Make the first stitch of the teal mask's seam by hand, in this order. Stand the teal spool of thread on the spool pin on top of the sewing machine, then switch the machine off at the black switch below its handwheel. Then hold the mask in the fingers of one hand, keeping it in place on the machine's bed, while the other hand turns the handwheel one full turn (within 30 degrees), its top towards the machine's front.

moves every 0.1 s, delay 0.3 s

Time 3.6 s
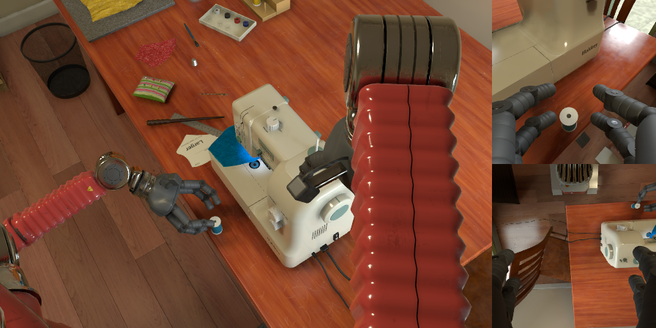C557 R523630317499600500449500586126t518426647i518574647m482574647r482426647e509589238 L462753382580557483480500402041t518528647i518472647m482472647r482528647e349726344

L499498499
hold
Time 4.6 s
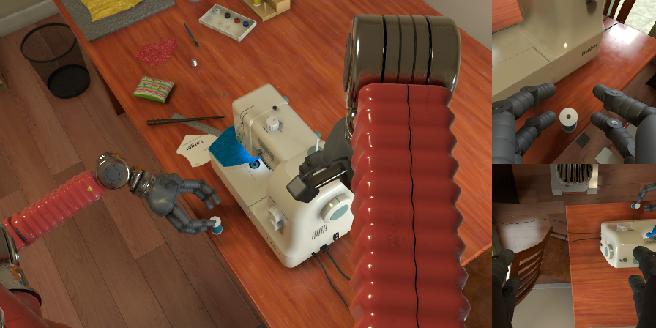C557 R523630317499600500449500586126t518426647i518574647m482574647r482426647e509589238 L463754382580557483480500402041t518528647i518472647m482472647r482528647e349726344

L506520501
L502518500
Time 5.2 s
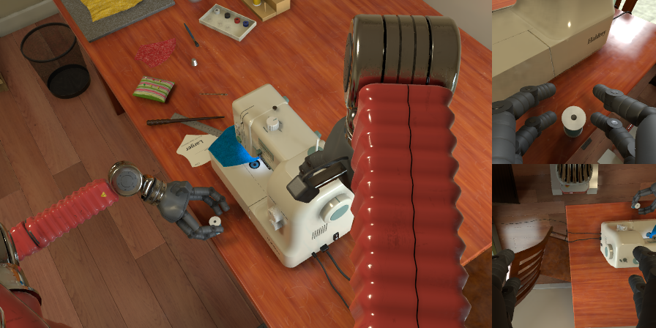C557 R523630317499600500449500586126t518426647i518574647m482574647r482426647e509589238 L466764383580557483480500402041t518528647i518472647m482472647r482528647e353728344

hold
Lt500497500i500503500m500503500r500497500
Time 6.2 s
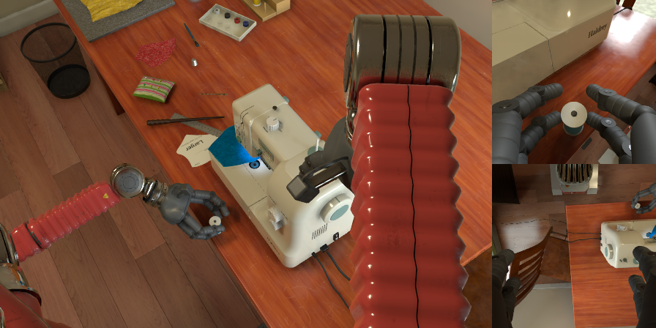C557 R523630317499600500449500586126t518426647i518574647m482574647r482426647e509589238 L466766383580557483479500402024t518520647i518480647m482479647r482521647e354729344

Li500509496
Lt500498499i500503499
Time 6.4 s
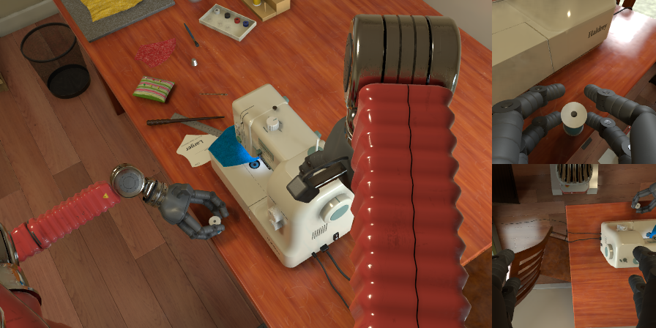C557 R523630317499600500449500586126t518426647i518574647m482574647r482426647e509589238 L466766383580557483479500402018t518517645i518484645m482480646r482520646e354729344

Lt500507503i500488505m500502500r500498500
Li500488506r500498501
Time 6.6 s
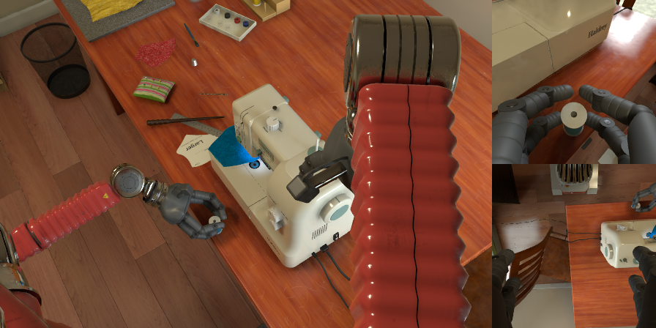C557 R523630317499600500449500586126t518426647i518574647m482574647r482426647e509589238 L466766383580557483479500402003t518511644i518493642m482481646r482519646e354729344

Lt500506503m500503501
Lm500504500r500496500
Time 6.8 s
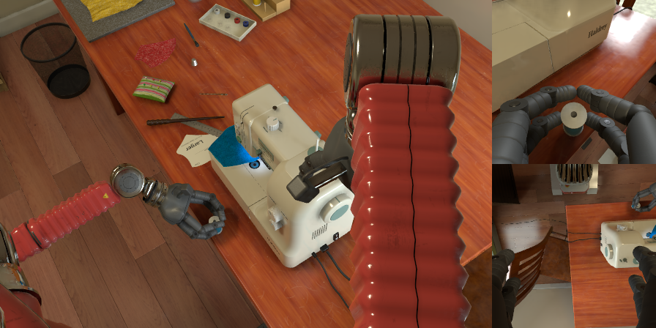C557 R523630317499600500449500586126t518426647i518574647m482574647r482426647e509589238 L466766383580557483479500402000t518510643i518494641m482481646r482519646e354729344

Lm500505499r500495499
hold
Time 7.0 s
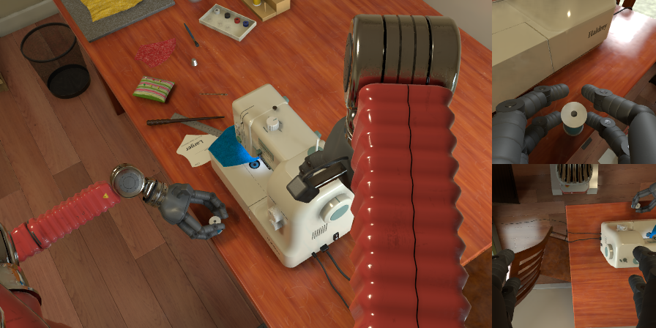C557 R523630317499600500449500586126t518426647i518574647m482574647r482426647e509589238 L466766383580557483479500402016t518516646i518485646m482480647r482520647e354729344

L499497499m500506499r500494499
L498491499m500506498r500494498e499500497
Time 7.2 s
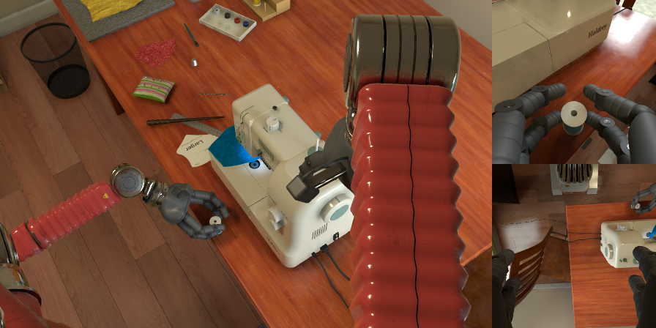C557 R523630317499600500449500586126t518426647i518574647m482574647r482426647e509589238 L466766383580557483479500402019t518517647i518483647m482480648r482520648e354729344

L496483498m500507498r500493498
L495471496
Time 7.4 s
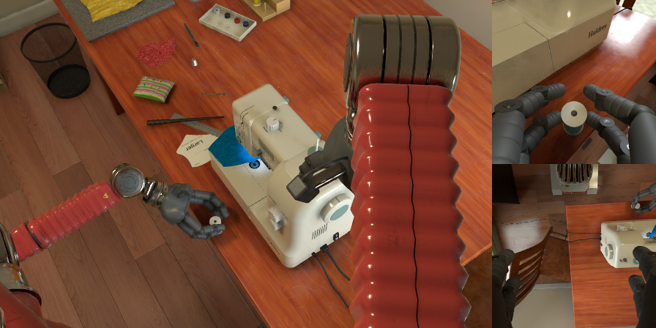C557 R523630317499600500449500586126t518426647i518574647m482574647r482426647e509589238 L466766383580557483479500402019t518517647i518483647m482480648r482520648e354729344

L494460495m500508498
L496451495r500492497
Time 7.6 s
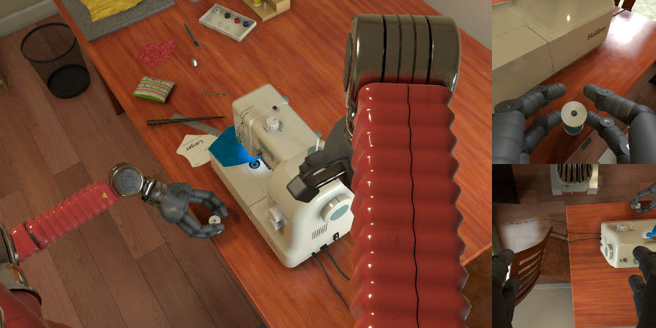C557 R523630317499600500449500586126t518426647i518574647m482574647r482426647e509589238 L466764383580557483479500402019t518517647i518483647m482480648r482520648e354729344

L499446495m500508497e494491512
L502445495m500509497
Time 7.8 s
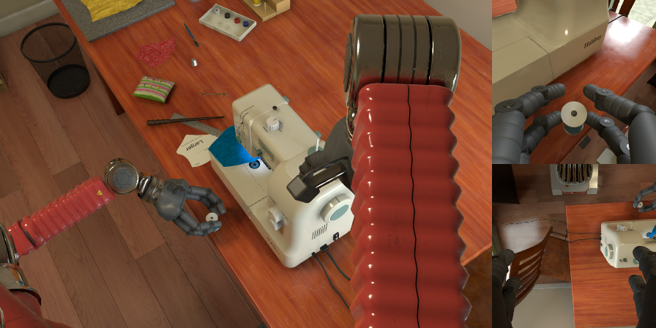C557 R523630317499600500449500586126t518426647i518574647m482574647r482426647e509589238 L464756382580557483479500402019t518517647i518483647m482480648r482520648e350726345

L504444495r500491497
L505445495m500510497
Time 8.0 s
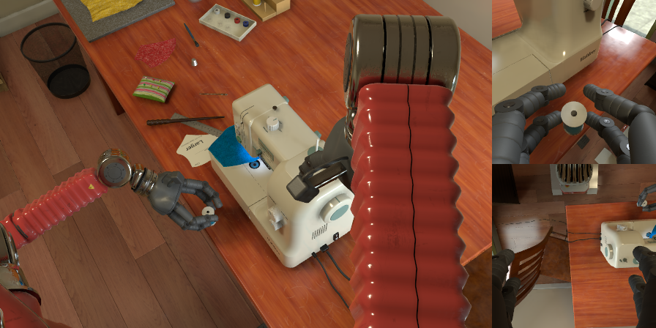C557 R523630317499600500449500586126t518426647i518574647m482574647r482426647e509589238 L464748381580558483479500402019t518517647i518483647m482480648r482520647e349725346

L505445495500500499500
L506444495m500510496r500490497
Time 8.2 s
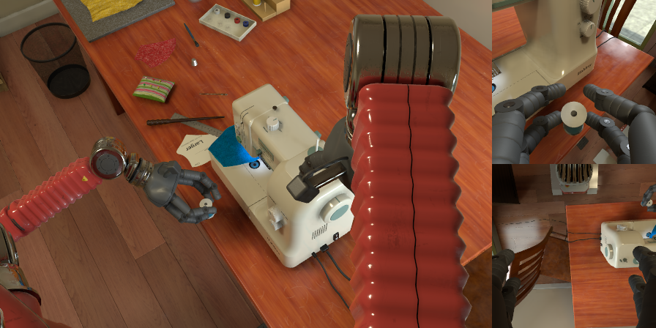C557 R523630317499600500449500586126t518426647i518574647m482574647r482426647e509589238 L465734380580558483479500402019t518517647i518483647m482480647r482520647e349722351

L506444495m500511496e513487531
L507445495r500489496
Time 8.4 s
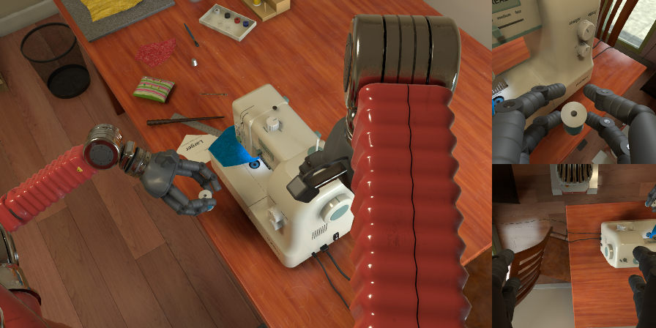C557 R523630317499600500449500586126t518426647i518574647m482574647r482426647e509589238 L466726379580558483479500402019t518517647i518483647m482480647r482520647e349721354

L508445496m500511496
L512445497
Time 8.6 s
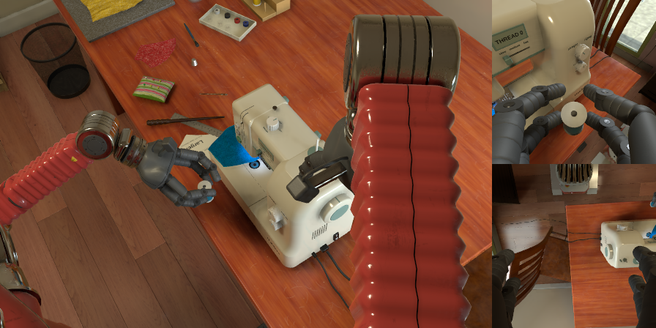C557 R523630317499600500449500586126t518426647i518574647m482574647r482426647e509589238 L467714378580557483479500402019t518517647i518483647m482481647r482520647e351718360

L517448498m500512496r500488496
L524454500
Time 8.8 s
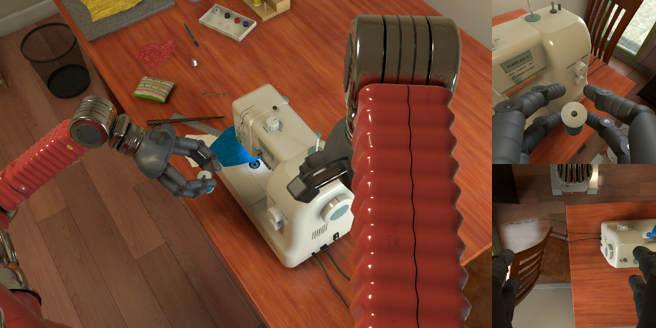C557 R523630317499600500449500586126t518426647i518574647m482574647r482426647e509589238 L468703377580557483479500402019t518517647i518483647m482481647r482520647e354715367

L529459502
L532471504m500513496r500487496e519456531
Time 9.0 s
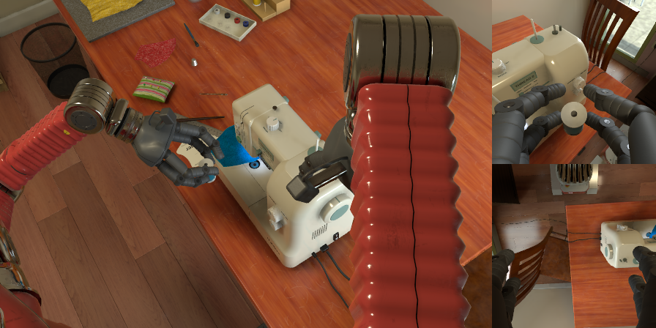C557 R523630317499600500449500586126t518426647i518574647m482574647r482426647e509589238 L471692377580557483479500402019t518517647i518483647m482481647r482519647e358709376

L533481507
L534489508
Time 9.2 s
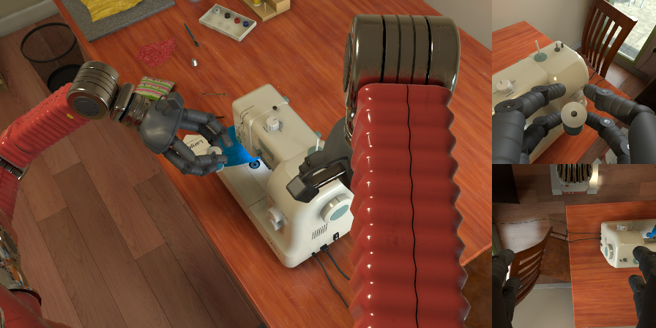C557 R523630317499600500449500586126t518426647i518574647m482574647r482426647e509589238 L478681377580558483479500402019t518517647i518483647m482481647r482519647e365696389

L541494510m500514495
L548500512r500486495
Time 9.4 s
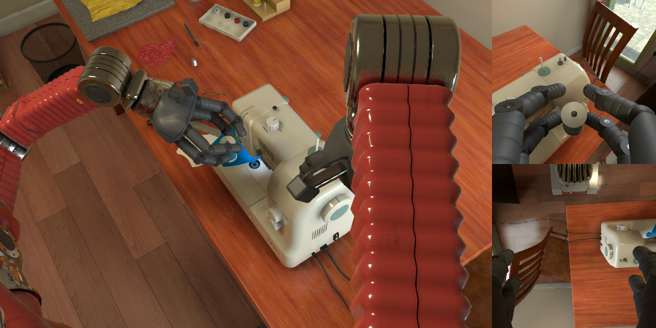C557 R523630317499600500449500586126t518426647i518574647m482574647r482426647e509589238 L485677379580558483479500402019t518517647i518483647m482481647r482519647e369687394

L552505513m500515495
L552506512
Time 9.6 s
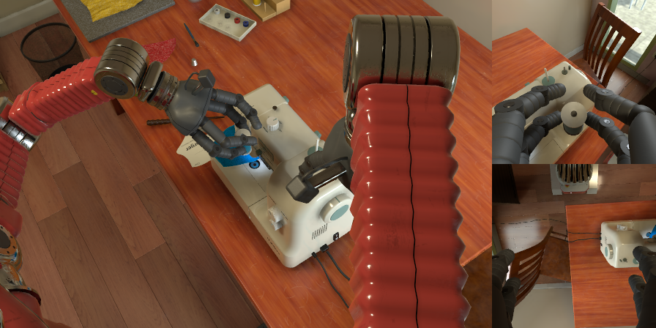C557 R523630317500600500449500586126t518426647i518574647m482574647r482426647e509589238 L493676381580558483479500402019t518517647i518483647m482481647r482519647e377686397

L548506511r500485495
L540505510
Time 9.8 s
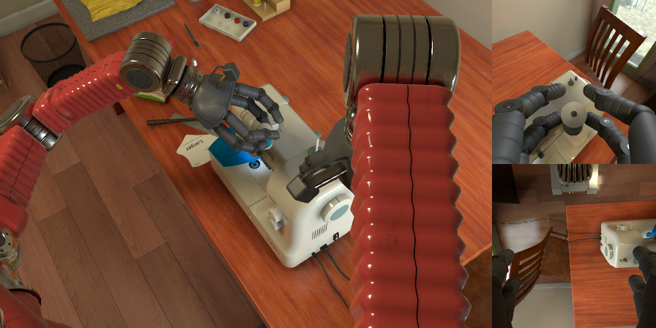C557 R523630317499600500449500586126t518426647i518574647m482574647r482426647e509589238 L501676383580557483479500402019t518517647i518483647m482481647r482519647e383687397

L529504507m500516495
L519503504m500516494r500484495
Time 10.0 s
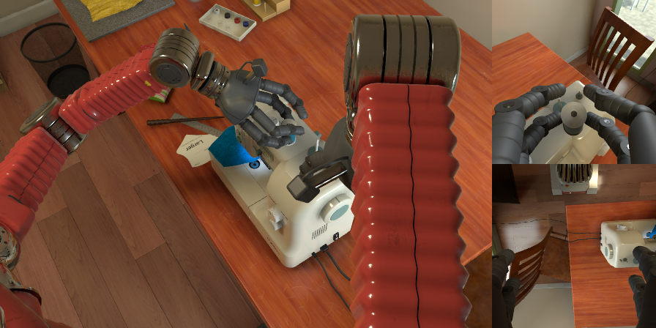C557 R523630317499600500449500586126t518426647i518574647m482574647r482426647e509589238 L512678386580557483479500402019t518517647i518483647m482481647r482519647e394690397

L509501502
Lm500517494
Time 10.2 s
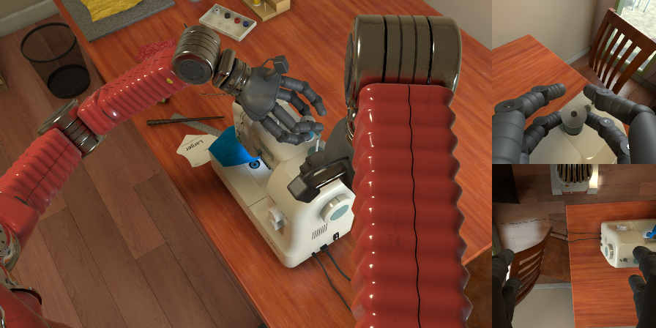C557 R523630317499600500449500586126t518426647i518574647m482574647r482426647e509589238 L521679388580557482479500402019t518517647i518483647m482481647r482519647e405691396

hold
Lr500483494
